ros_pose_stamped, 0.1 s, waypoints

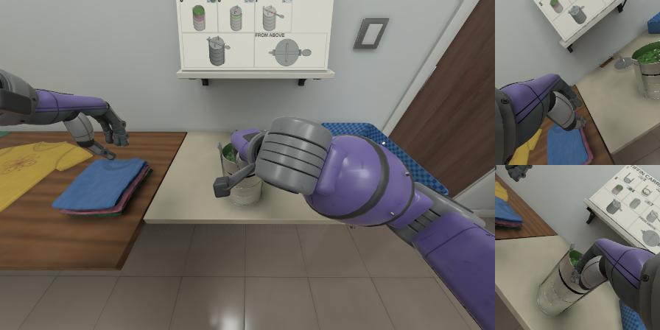R 483 13 974, 31 7 -95, 89 32 32, 0, tips 17 42 123, 21 54 126, 5 50 123, -12 51 122. L 469 274 1041, 14 -1 -99, -99 9 -14, 24, tips 15 -27 125, 21 -66 125, 4 -66 125, -12 -67 121. Base. Head 0 42. Camera 191 0 1241, 74 0 -67, 0 -100 0
right_pose: {position: {x: 0.4832, y: 0.0128, z: 0.9738}, orientation: {x: 0.569, y: 0.806, z: 0.120, w: 0.110}}
right_gripper: {position: 0.0000}
right_thumb: {thumb_x: 0.0172, thumb_y: 0.0419, thumb_z: 0.1230}
right_index: {index_x: 0.0210, index_y: 0.0541, index_z: 0.1256}
right_middle: {middle_x: 0.0051, middle_y: 0.0504, middle_z: 0.1230}
right_ring: {ring_x: -0.0121, ring_y: 0.0512, ring_z: 0.1217}
left_pose: {position: {x: 0.4685, y: 0.2735, z: 1.0409}, orientation: {x: -0.674, y: 0.736, z: -0.052, w: 0.047}}
left_gripper: {position: 0.0236}
left_thumb: {thumb_x: 0.0151, thumb_y: -0.0275, thumb_z: 0.1245}
left_index: {index_x: 0.0207, index_y: -0.0660, index_z: 0.1252}
left_middle: {middle_x: 0.0042, middle_y: -0.0662, middle_z: 0.1254}
left_ring: {ring_x: -0.0125, ring_y: -0.0670, ring_z: 0.1212}
base: {forward: 0.0000, left: 0.0000, turn_left: 0.000}
head: {pan: 0.002, tilt: 0.734}

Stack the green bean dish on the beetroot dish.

right_pose: {position: {x: 0.4852, y: 0.0128, z: 0.9638}, orientation: {x: 0.567, y: 0.804, z: 0.130, w: 0.122}}
right_thumb: {thumb_x: 0.0172, thumb_y: 0.0770, thumb_z: 0.1021}
right_index: {index_x: 0.0183, index_y: 0.0263, index_z: 0.1105}
right_middle: {middle_x: 0.0050, middle_y: 0.0426, middle_z: 0.1183}
right_ring: {ring_x: -0.0112, ring_y: 0.0450, ring_z: 0.1187}
left_pose: {position: {x: 0.4676, y: 0.2737, z: 1.0409}, orientation: {x: -0.674, y: 0.736, z: -0.052, w: 0.047}}
left_gripper: {position: 0.0237}
left_thumb: {thumb_x: 0.0152, thumb_y: -0.0274, thumb_z: 0.1245}
left_index: {index_x: 0.0206, index_y: -0.0650, index_z: 0.1252}
left_middle: {middle_x: 0.0044, middle_y: -0.0662, middle_z: 0.1252}
left_ring: {ring_x: -0.0125, ring_y: -0.0671, ring_z: 0.1212}
base: {forward: 0.0000, left: -0.0001, turn_left: 0.000}
head: {pan: -0.003, tilt: 0.734}
